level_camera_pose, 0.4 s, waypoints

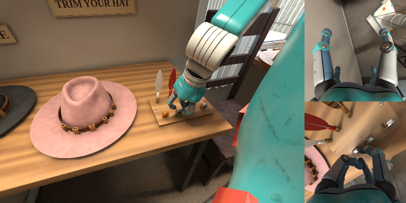R 94 287 320, -8 95 30, 27 31 -91, 0, tips 0 14 100, 22 0 123, 0 18 123, -22 0 123. L -487 -63 -215, 0 100 0, 65 0 76, 126, tips 0 73 123, 73 0 123, 0 -73 123, -73 0 123. Base. Head -50 40. Camera 352, 0 65 76, 100 0 0
R523572330492595530527531409000t500500500i500500500m500500500r500500500 L378484196500600500565500576126t500500500i500500500m500500500r500500500 B500500500 E500500

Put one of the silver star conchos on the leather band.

R523579330t500509484m500499500
